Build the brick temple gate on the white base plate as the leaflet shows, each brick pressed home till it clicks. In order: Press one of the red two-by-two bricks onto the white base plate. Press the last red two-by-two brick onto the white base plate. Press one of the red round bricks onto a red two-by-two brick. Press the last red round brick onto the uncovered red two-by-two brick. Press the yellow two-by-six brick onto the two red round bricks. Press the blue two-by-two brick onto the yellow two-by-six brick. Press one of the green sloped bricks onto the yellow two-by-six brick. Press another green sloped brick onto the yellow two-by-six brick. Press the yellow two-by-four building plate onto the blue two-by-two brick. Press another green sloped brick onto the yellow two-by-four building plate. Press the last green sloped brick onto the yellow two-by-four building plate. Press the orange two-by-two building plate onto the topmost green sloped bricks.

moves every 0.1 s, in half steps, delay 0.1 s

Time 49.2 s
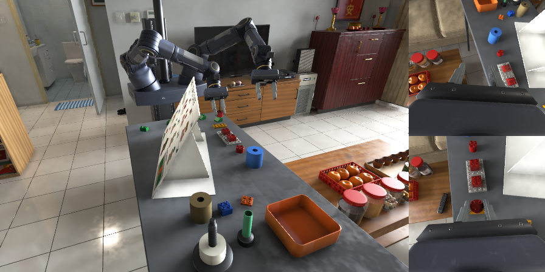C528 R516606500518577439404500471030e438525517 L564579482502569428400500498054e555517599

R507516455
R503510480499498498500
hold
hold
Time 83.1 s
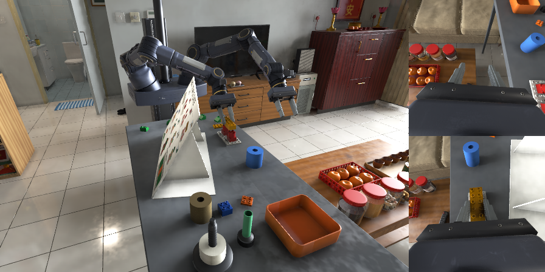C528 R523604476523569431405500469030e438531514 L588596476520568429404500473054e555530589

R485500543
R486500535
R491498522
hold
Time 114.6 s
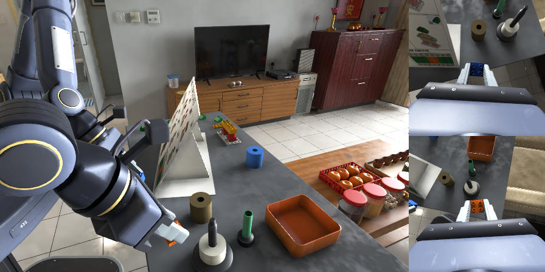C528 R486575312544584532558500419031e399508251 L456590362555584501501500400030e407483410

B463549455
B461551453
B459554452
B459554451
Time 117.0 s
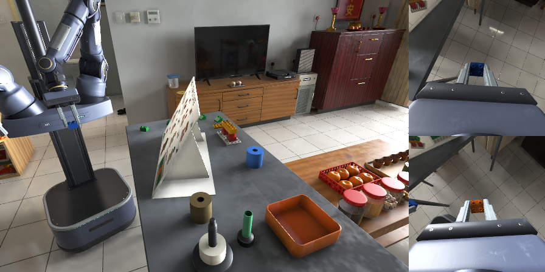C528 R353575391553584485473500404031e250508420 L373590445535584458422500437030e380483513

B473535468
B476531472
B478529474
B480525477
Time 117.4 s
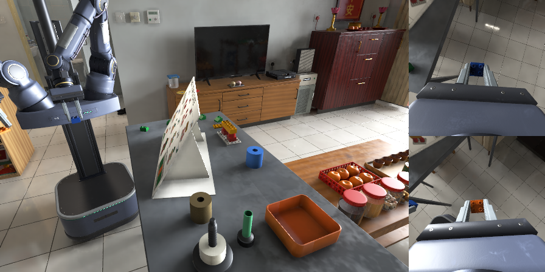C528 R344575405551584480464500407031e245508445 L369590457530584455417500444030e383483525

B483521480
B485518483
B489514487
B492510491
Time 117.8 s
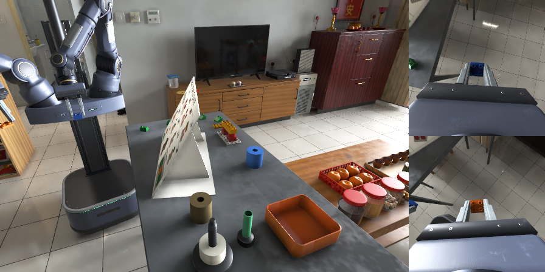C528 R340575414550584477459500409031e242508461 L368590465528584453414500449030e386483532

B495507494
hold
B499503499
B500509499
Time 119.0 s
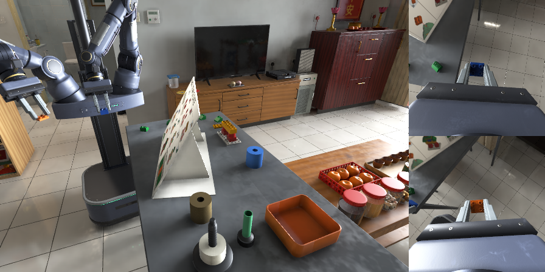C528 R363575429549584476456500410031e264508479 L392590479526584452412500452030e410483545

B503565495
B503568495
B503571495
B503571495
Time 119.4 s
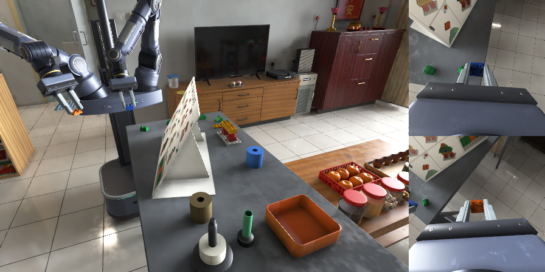C528 R387575441549584475455500411031e288508492 L417590490526584452412500453030e435483556

B503571495
B503570495
B503568495
B503565495
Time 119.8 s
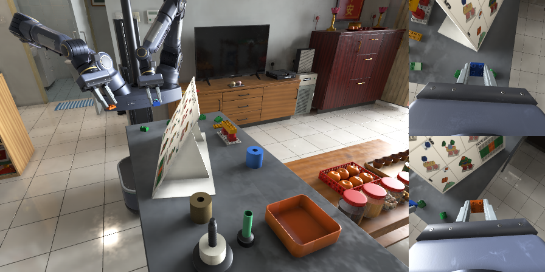C528 R413575454548584474453500412031e315508506 L444590502525584451411500455030e463483568

B503562495
B503558496
B502552497
B502548497
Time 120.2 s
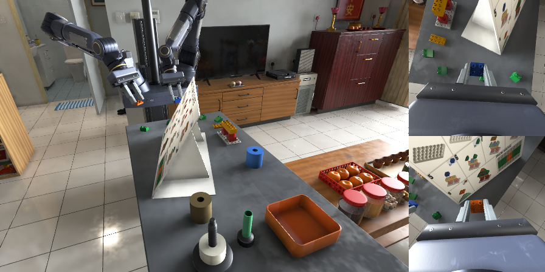C528 R435575464548584474452500412031e339508518 L467590512524584451410500456030e488483577

B502540497
B501533497
B501526498
B501519499
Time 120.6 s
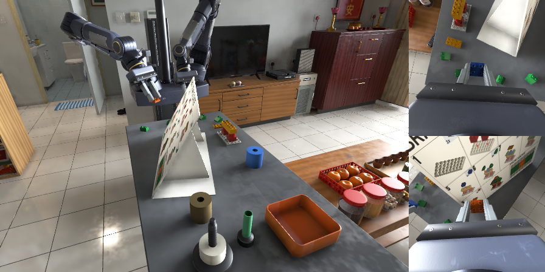C528 R450575470547584473451500413031e355508526 L482590518524584451410500457030e504483584

B501512499
hold
hold
L512492489501502502500
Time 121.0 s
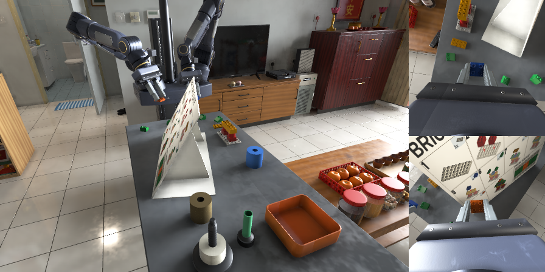C528 R453575472547584473451500413031e360508528 L485590520523584451410500457030e509483586

L531488475504504502500
L551496458507504502500
L560510446507506502500
L568516440508508504500
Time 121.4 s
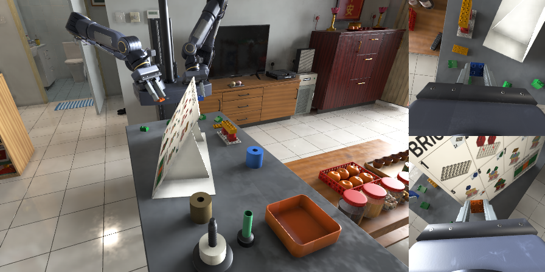C528 R453575472548584473451500413031e360508528 L493589512521586453409500459030e514484586

L569514439506508505500
L569512439507508502500
L566514441507508502500
L564518443507508502500
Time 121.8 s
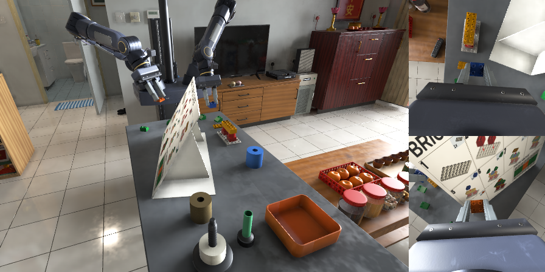C528 R453575472548584473451500413031e360508528 L508593498516589458406500465030e524491580

L558522444507506502500
L542522456504504502500
L526520471
L513512488
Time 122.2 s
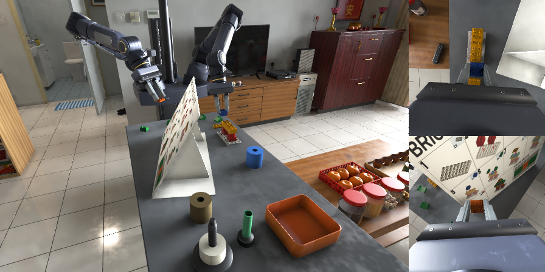C528 R453575472548584473451500413031e360508528 L519598487512591462405500468030e532502574

hold
hold
hold
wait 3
L506500478
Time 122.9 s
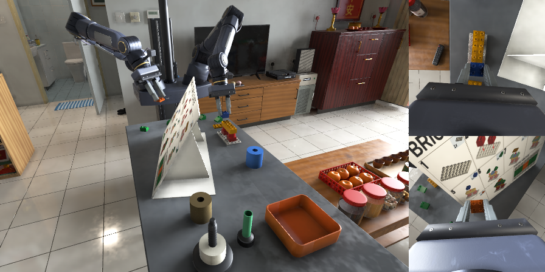C528 R453575472548584473451500413031e360508528 L520599486513591461405500469030e532503573

L514502455503500500500
L518504450
L516502458
L513506471500498500500
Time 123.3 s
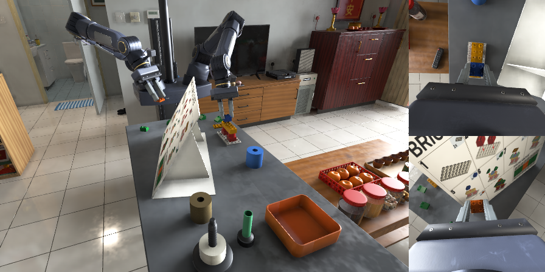C528 R453575472548584473451500413031e360508528 L523600477513592463405500469030e533509568

L507510482
L501506492
hold
hold
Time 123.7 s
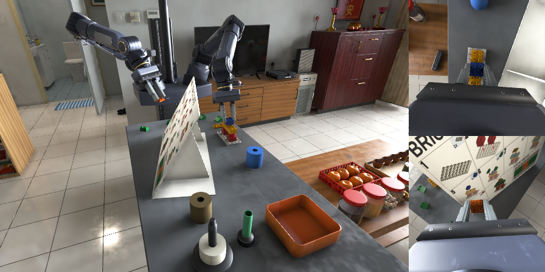C528 R453575472548584473451500413031e360508528 L524601473513592463405500468030e532514564

hold
L502500503
L502504503
L502506503
L500506503
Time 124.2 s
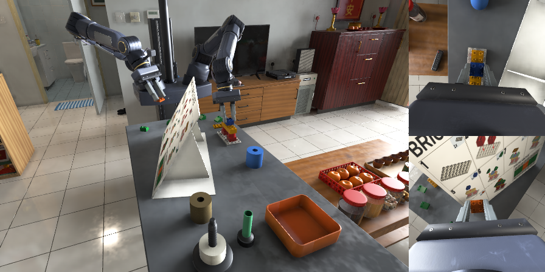C528 R453575472548584473451500413031e360508528 L524602473513592463405500468030e532514564

L500506503
L500510503
L500516503
L500520503
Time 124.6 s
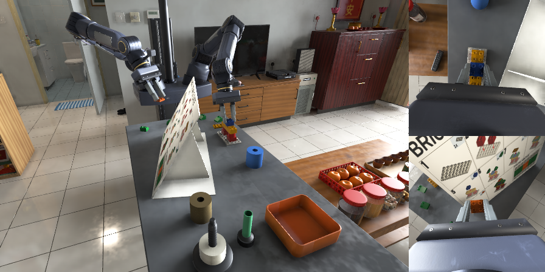C528 R453574472548584473451500413031e360508528 L524603473513592462405500468030e532514564

hold
hold
L500506503
L500498503503500500524
hold
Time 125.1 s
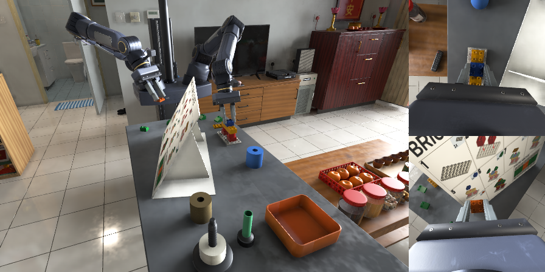C528 R453575472548584473451500413031e360508528 L524603473513592462405500468030e532514564

hold
hold
hold
L501496502
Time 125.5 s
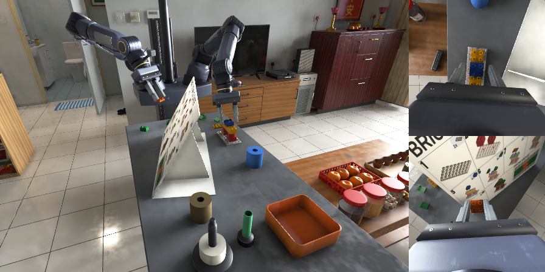C528 R453575472548584473451500413031e360508528 L524603473513592463405501468054e532515564

R500498500 L501492502
R492498486 L499472496498498501500
R482498466 L495454494497492500500
R475498446 L489462508496480498500
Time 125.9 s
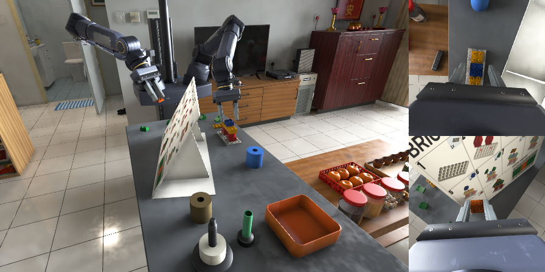C528 R452574469547584473451500413031e360508528 L524599472513592463406500466054e532514564

R469498431 L482480526493468498500
R468498429 L479496535492464496500
R469498434 L480504540494462495500
R476498448 L478508541494462495500
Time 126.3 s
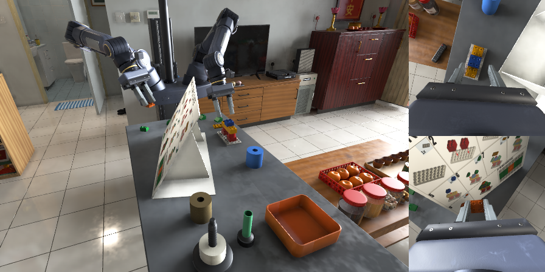C528 R445574454548584474451500413031e359516523 L520596478524590463416500446054e526506566

R484498465 L479508543494462495500
R491498484 L478508544494462495500
R498496497 L479508543495462494500
L479508543495462494500
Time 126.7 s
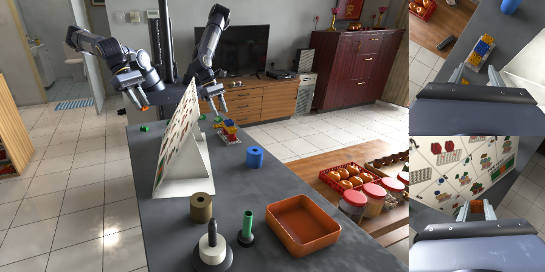C528 R442575448548584473451500413031e360520520 L515598486538587467435500424054e516501566

L480508544495462494500
L479508545497462492500
L478508544497462492500
L478508544497462492500
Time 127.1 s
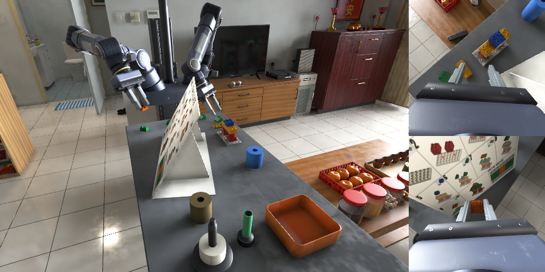C528 R442574448548584473451500413031e360520520 L510600495550583477459500409054e505500564

L477508547498462491500
L477508547498464491500
L479508545498464491500
L477508547500462493500
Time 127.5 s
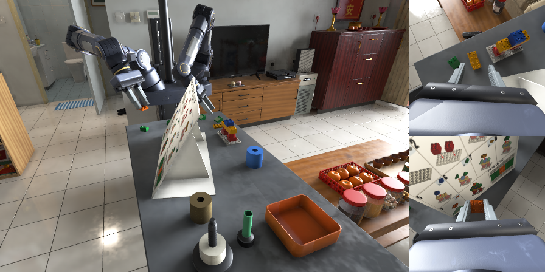C528 R442574448548584473451500413031e360520520 L505602505560579491486500401054e497501562

L476508545500462493500
L474508546501462492500
L476508548501462492500
L476508545501464492500e469520488
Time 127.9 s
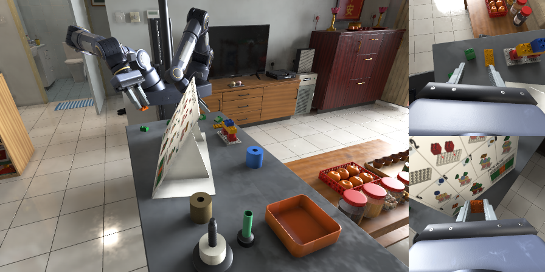C528 R442574448548584473451500413031e360520520 L500604515565576509514500401054e490504559

L476510548504462492500e472522489
L477514549504464492500
L481518549502464493500
L488520541502472496500
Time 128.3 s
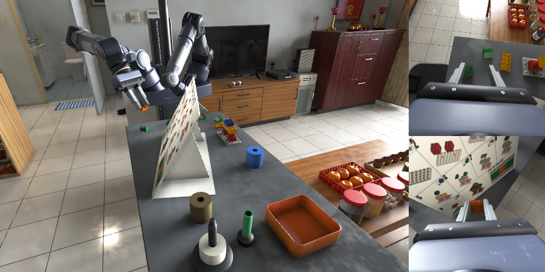C528 R442574448548584473451500413031e360520520 L495606523564572526538500407054e484509557

L498520531502482496500
L501514519502490499500
hold
hold
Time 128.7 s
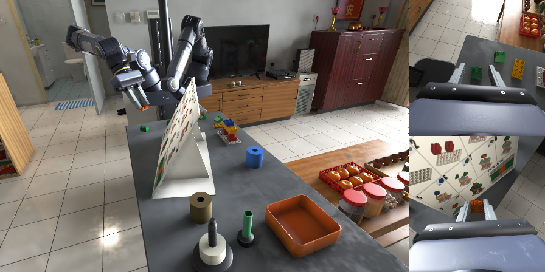C528 R442574448548584473451500413031e360520520 L494610530562569537552500414054e483512555

L501498502500500500500
hold
hold
L501500504
R502498503
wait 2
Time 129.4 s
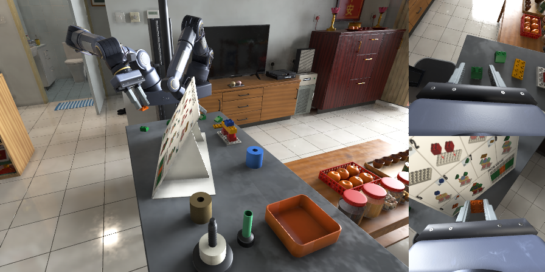C528 R442574448548584473451500413031e360520520 L494610530561569538552500415054e483512555

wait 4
L508516504500498500500
L514534505
L514540505
L506532505
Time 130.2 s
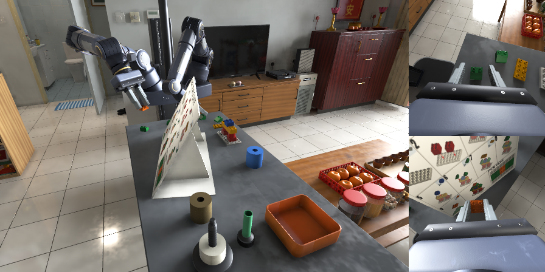C528 R442574448548584473451500413031e360520520 L495614530561569538553500415054e483514553

L504518505
hold
hold
L501500502500500500460
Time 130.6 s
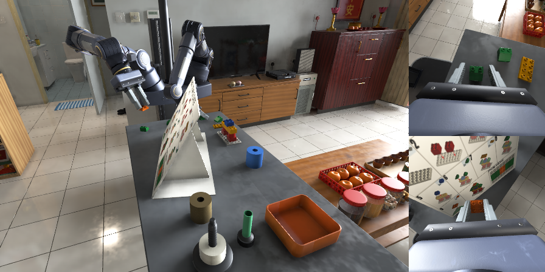C528 R442574448548584473451500413031e360520520 L496619531561569538553500415054e483517552

L501500502500500500460
L500498503500500500460
L500498503
L500498503500500500460
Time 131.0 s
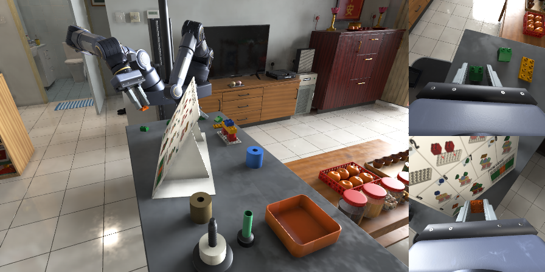C528 R442574448548584473451500413031e360520520 L496619531561569538553500415036e483517552

L501500502500500500469
hold
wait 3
L503474500498502501500
L505450496498508501500
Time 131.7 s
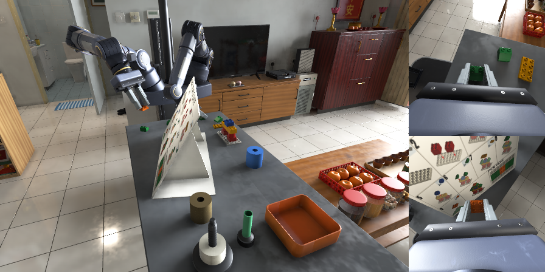C528 R442574448548584473451500413031e360520520 L496619531561569538553500415030e483517552

L512448489500520500500
L519462481500532497500
L521474477499538498500
L519482476500538500500
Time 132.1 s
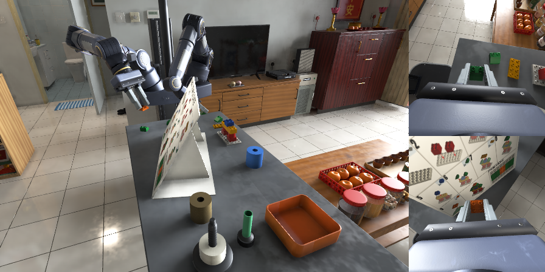C528 R442574448548584473451500413031e360520520 L498609528566569529540500408030e484510556

L519486476500538500500
L518488477500538500500
L518488477498538501500
L516488478498536501500
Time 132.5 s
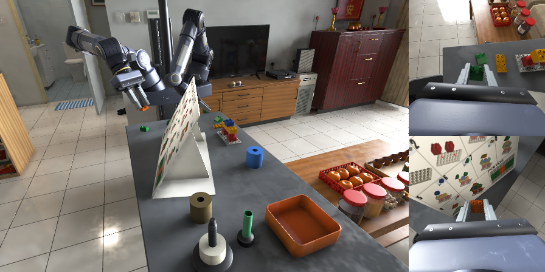C528 R442574448548584473451500413031e360520520 L502606522572569509512500401030e485504560

L518488477500538500500
L517488475500538500500
L516488478500536500500
L516486478500538500500
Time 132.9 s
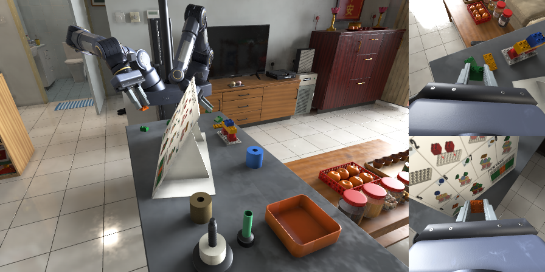C528 R442574448548584473451500413031e360520520 L506604517571570489484500401030e487500563

L515488477498538501500
L515488477498538501500
L513486478500538500500
L513486478500538500500
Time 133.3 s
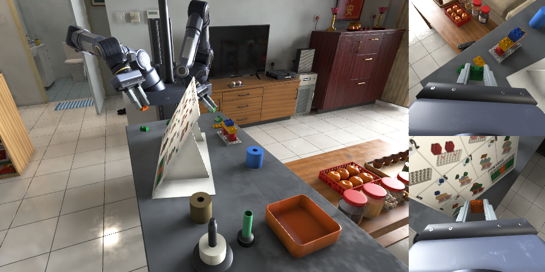C528 R442574448548584473451500413031e360520520 L509602511565570469457500410030e491495567

L513488478498536501500
L513490478498538501500
L513490478500538500500
L513490478500538500500
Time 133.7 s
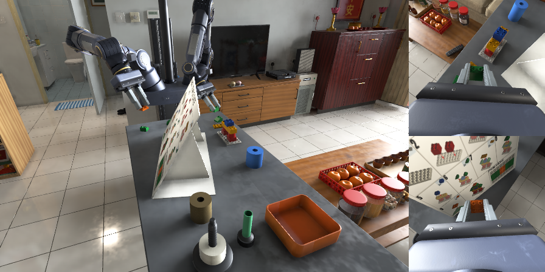C528 R442574448548584473451500413031e360520520 L512599506553570452433500426030e497491571

L512490479498536501500
L513490478498536501500
L512494476500538500500
L512498476500536500500
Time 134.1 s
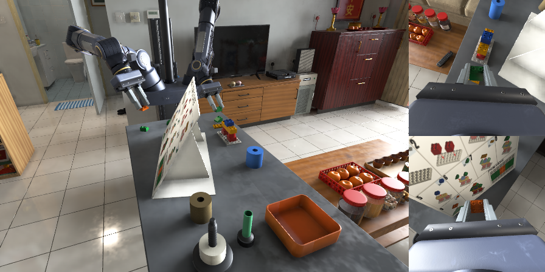C528 R442574448548584473451500413031e360520520 L514597500538570439415500447030e505489575

L511502477498528501500
L509506481498520501500
L506504491
hold
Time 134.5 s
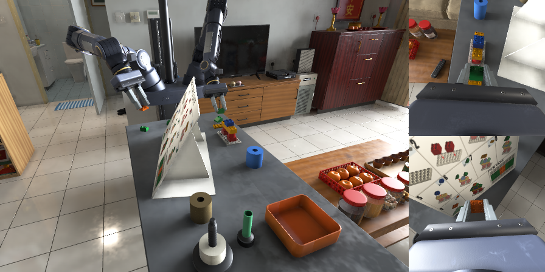C528 R442574448548584473451500413031e360520520 L516598495524570432406500467030e513491576

hold
hold
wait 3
L509500478
L516502458499502498500e485514476
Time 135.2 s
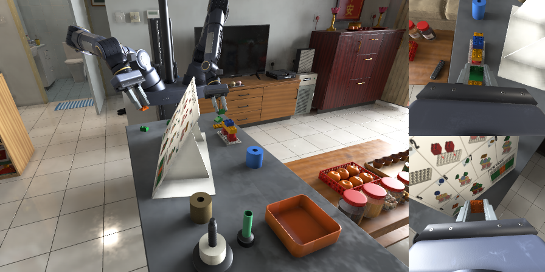C528 R442574448548584473451500413031e360520520 L517598495523570432405500468030e514491575

L517502453e481516471
L516502458e487518475
L515506469e495518479
L509510481e500518483
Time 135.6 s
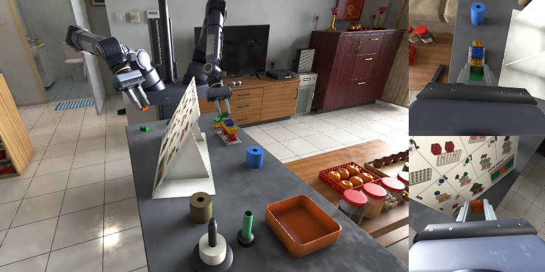C528 R442574448548584473451500413031e360520520 L520599485523569432405500469030e511494570

L504506492e500510490
Le499506496
hold
hold
